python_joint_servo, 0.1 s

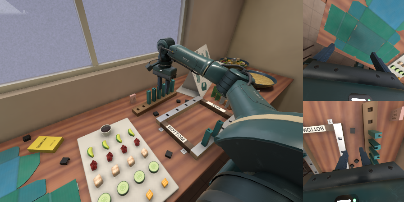R joints 78 58 -62 73 -101 105 -86, 514 -437 154, -1 1 -100, 99 14 -1, 35. L joints 108 88 -89 115 -81 107 -134, 340 418 216, 0 0 -100, 30 -95 0, 110. Torso joints 396. Base. Camera 99 -52 489, 65 -48 -59, -60 -80 0
right.servo_j([1.354, 1.010, -1.088, 1.276, -1.756, 1.830, -1.493])
right.gripper.move(0.035)
left.servo_j([1.893, 1.531, -1.551, 2.009, -1.411, 1.873, -2.333])
left.gripper.move(0.110)
torso.move(0.396)
base.move(0.000, 0.000, 0.000)

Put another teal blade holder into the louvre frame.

right.servo_j([1.437, 0.827, -1.125, 0.955, -1.848, 1.797, -1.660])
